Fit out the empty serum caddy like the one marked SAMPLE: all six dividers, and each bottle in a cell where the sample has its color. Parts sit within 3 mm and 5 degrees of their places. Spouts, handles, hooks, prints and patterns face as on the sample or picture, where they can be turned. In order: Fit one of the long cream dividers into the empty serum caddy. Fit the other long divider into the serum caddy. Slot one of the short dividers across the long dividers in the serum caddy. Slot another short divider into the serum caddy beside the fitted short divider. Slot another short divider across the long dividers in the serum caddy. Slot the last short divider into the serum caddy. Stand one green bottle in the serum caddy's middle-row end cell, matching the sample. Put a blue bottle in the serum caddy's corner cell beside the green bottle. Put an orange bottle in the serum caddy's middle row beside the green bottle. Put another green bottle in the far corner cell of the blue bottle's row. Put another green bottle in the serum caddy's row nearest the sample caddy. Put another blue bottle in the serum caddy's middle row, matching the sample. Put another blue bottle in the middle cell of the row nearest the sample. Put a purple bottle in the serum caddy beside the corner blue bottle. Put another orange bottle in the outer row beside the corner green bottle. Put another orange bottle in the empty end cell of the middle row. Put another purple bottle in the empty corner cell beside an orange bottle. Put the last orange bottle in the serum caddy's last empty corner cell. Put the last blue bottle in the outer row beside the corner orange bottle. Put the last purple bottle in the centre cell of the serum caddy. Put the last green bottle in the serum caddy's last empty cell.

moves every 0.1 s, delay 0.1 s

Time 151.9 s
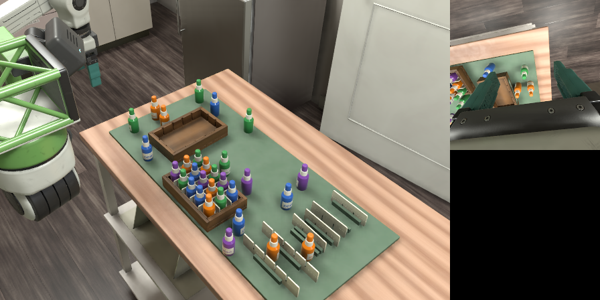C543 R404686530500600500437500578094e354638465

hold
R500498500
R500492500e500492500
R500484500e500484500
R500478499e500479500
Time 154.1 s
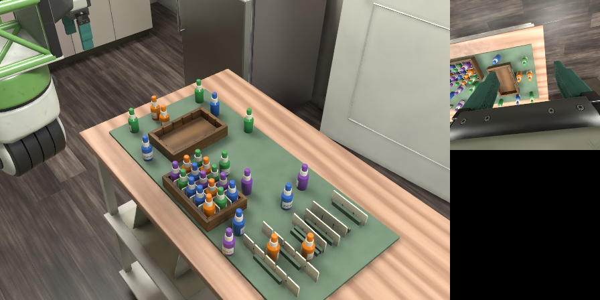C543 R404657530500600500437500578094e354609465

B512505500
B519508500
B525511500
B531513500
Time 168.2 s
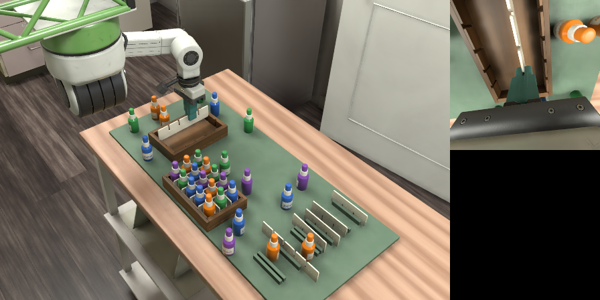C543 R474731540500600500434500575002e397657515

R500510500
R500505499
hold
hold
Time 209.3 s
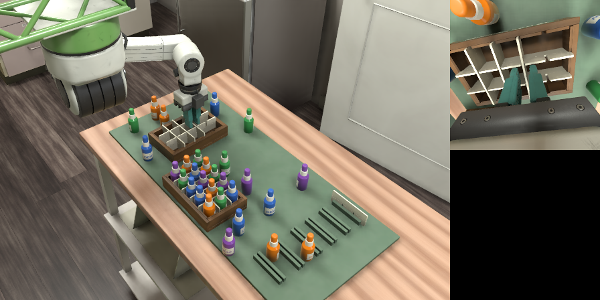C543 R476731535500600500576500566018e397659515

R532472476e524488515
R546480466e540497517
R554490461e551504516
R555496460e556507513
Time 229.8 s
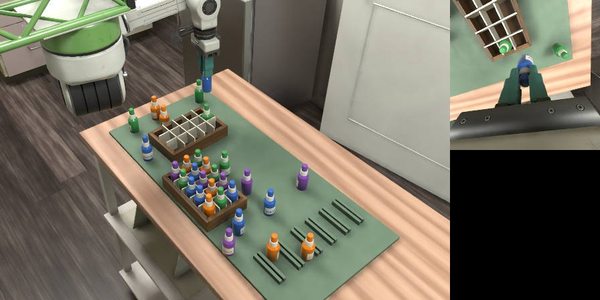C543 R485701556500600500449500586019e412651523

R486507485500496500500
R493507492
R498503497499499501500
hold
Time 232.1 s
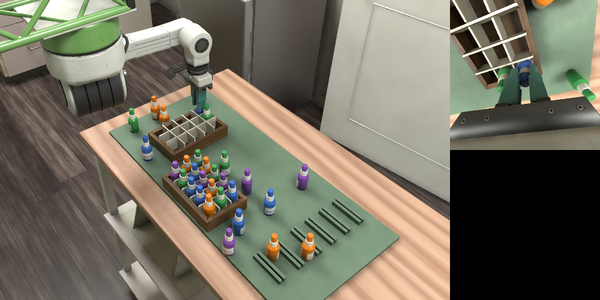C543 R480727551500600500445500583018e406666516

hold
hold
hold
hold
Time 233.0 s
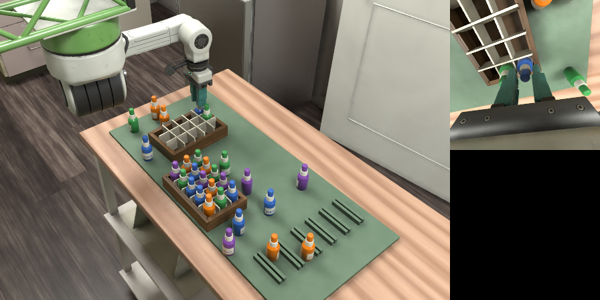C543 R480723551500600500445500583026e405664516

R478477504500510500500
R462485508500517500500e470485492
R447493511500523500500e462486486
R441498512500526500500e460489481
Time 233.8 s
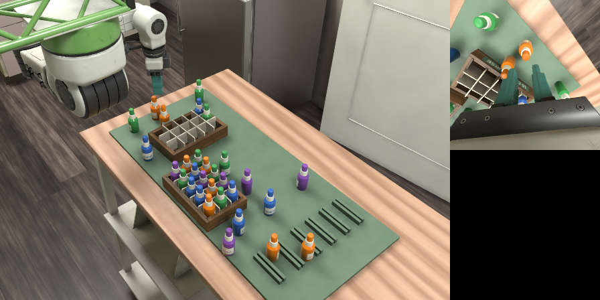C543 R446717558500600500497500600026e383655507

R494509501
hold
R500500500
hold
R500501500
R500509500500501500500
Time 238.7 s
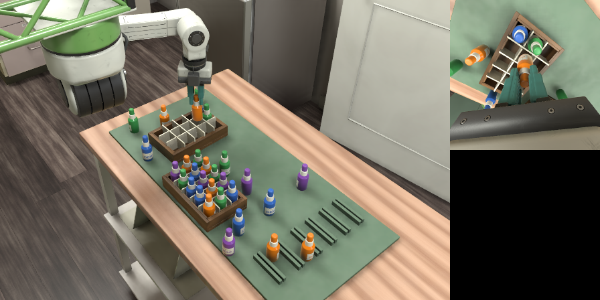C543 R480715538500600500600500493018e399650519

R500527500
R500523500e503510498
R500515500e502503500
R500507500e501502500
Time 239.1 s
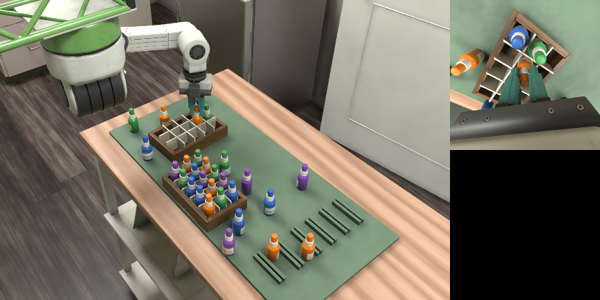C543 R480725538500600500600500493018e400655518

R500503499
hold
hold
R500500500500500500510
R500500500500500500508
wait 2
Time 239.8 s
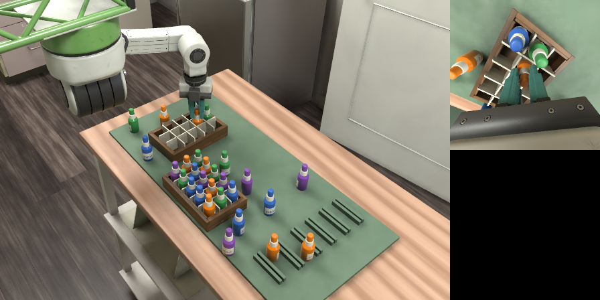C543 R480727538500600500600500493018e401656518

hold
hold
hold
hold
R500492500
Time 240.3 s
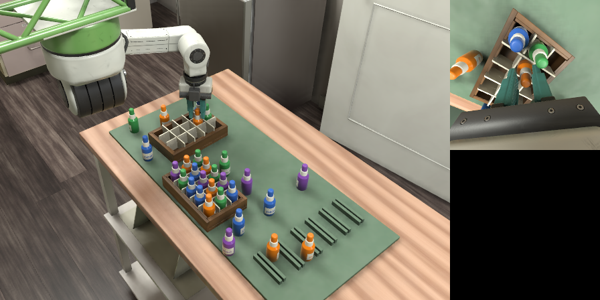C543 R480727538500600500600500493026e400656518

R500483500
R498475500
R493472500
R477477502500498500500
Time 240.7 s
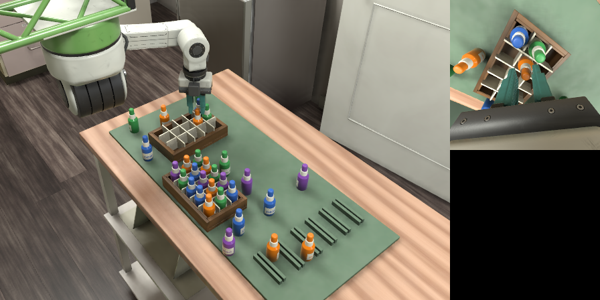C543 R479721538500600500600500493026e400653518

R460485503499496500500
R446492504499494500500
R439497504500493500500e453493469
R436500504500493500500e455492466
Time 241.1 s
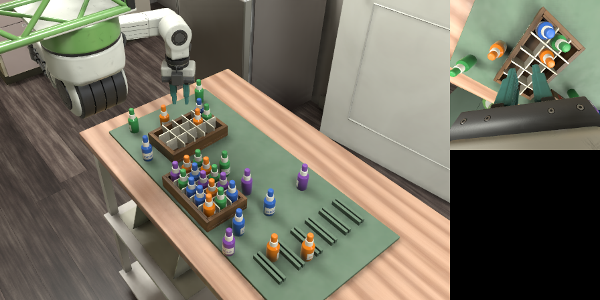C543 R464714539500600500600500498026e386649512

R436501505500493500500
R440506505500493501500
R447511504500493501500
R465514502500495500500
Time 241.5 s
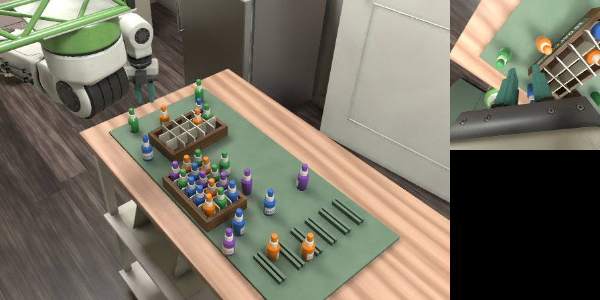C543 R437715541500600500600500509026e369647496

R481514501500497500500
R494509501
R498503501500499500500
hold
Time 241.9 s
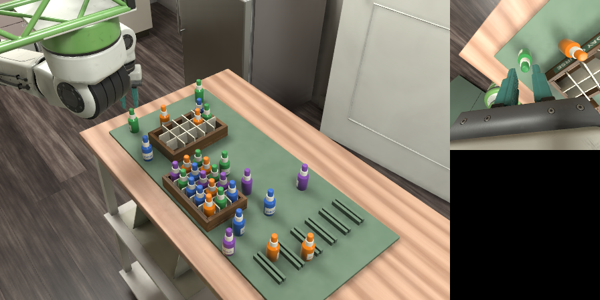C543 R427720542500600500599500514026e364649490

hold
R501509500
R501518501
R501523501
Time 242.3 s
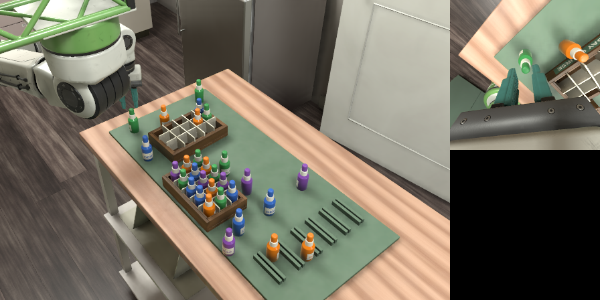C543 R427722542500600500599500515026e364650490

R500521500
R500513500
hold
hold
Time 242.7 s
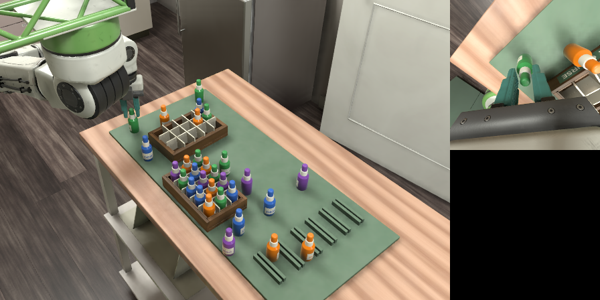C543 R427730542500600500599500515026e366655489

R500500499
hold
hold
R500500500500500500474
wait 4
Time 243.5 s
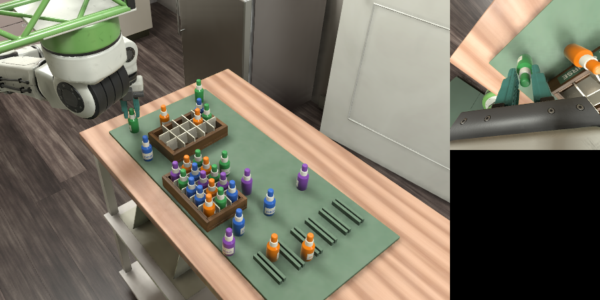C543 R427730542500600500599500515021e366655489

hold
hold
hold
R500492500
R500482500500502500500
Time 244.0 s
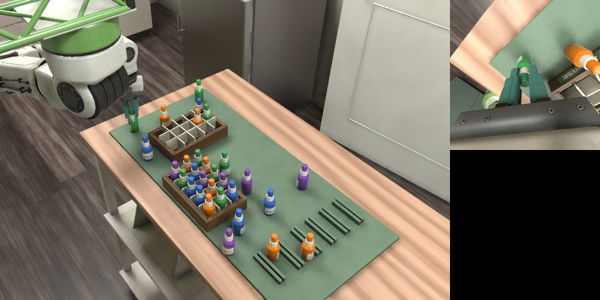C543 R427730542500600500599500515018e366655489

R502467499500509500500e496476505
R505454496500516500500e496470506
R512446492500522500500e498466508
R520446487500525500500
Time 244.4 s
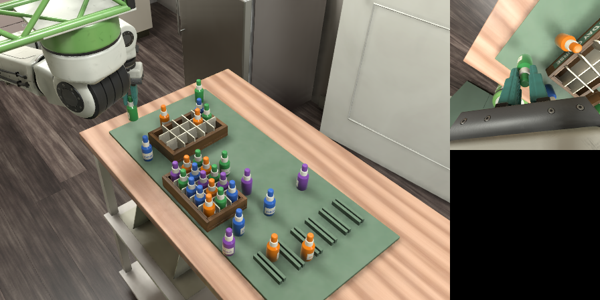C543 R429715541500600500600500498018e364646491

R528458482499527500500
R533475478499528500500
R537491475500528500500
R538502474500526500500
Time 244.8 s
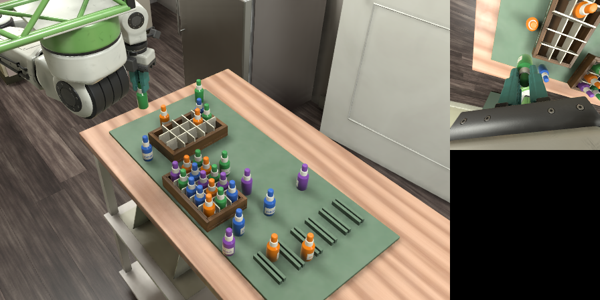C543 R441699533500600500591500459018e366636496

R529508480500520500500
R516510489500513500500
R506507496e504501504
R502503499499502499500
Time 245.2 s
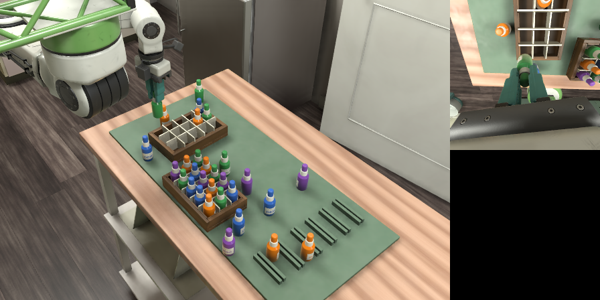C543 R452703526500600500578500437018e373638503

hold
R500499500500500500500
hold
hold
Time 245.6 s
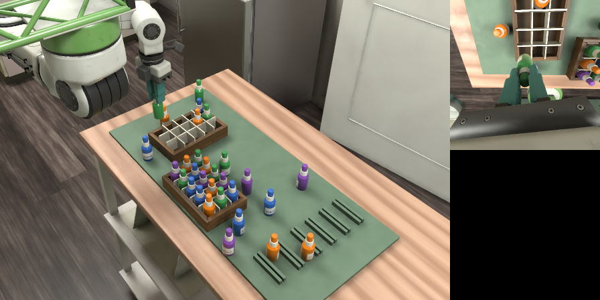C543 R452703526500600500577500436018e373638503

R500508500
R500517500
R500525500
R500528500
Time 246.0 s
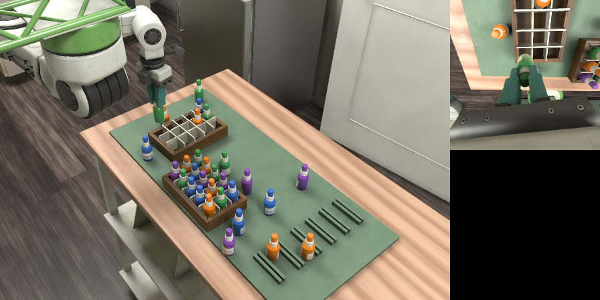C543 R452708526500600500577500436018e373640503

R500525499
R500520500
R500522500
R500527500
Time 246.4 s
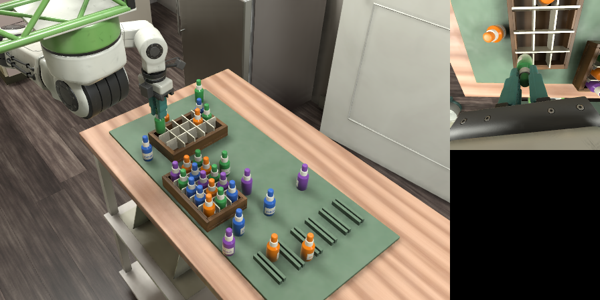C543 R452718526500600500577500436018e374646502

R500524499
R500516499
R500507500
hold
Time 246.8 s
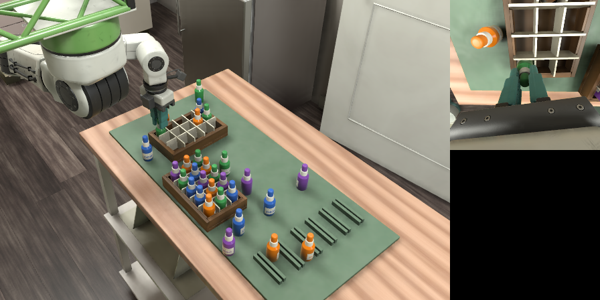C543 R452727526500600500577500436018e375652501

hold
R500500500500500500510
R500500500500500500508
hold
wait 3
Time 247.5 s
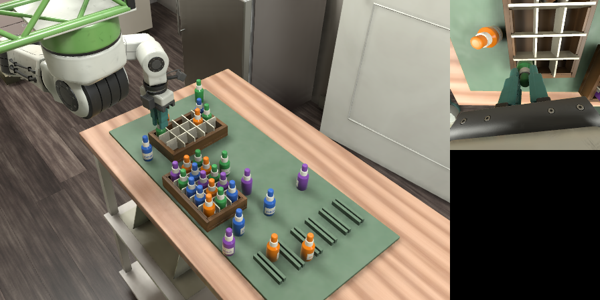C543 R452727526500600500577500436023e375652501

hold
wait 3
R500491500
R500481499
R503474498
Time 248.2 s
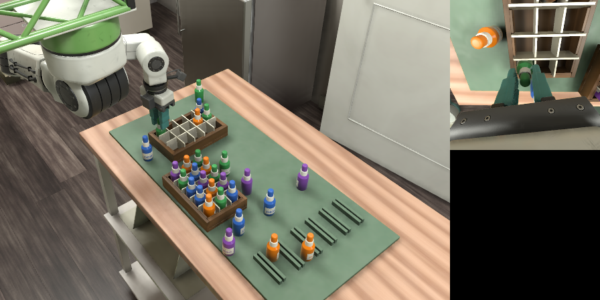C543 R452726526500600500577500436026e375651501

R509472494500502500500
R524478483500505500500
R539487472500508500500
R551495465500511500500e543502532
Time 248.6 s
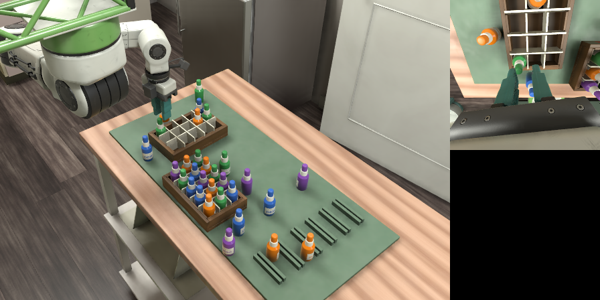C543 R457715523500600500575500434026e377646505

R556498462500513500500e553506534
R557500460500513500500e561511531
R556501460500513500500e566511527
R553505463500513500500
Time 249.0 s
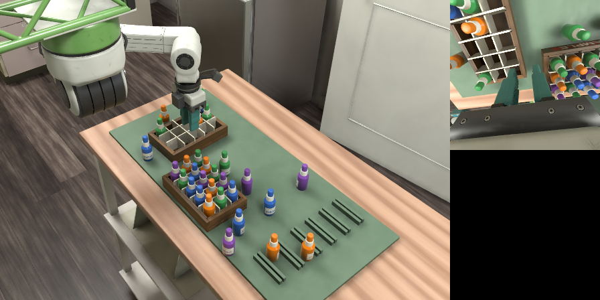C543 R480714508500600500562500422026e398649519

R549510467500512500500
R534513476500509500500
R518514487500506499500
R506509496
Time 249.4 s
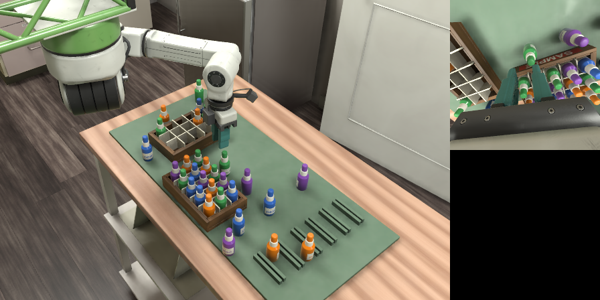C543 R500718494499600500548501412026e424654525

hold
R500500500
hold
R500501500
R501509500
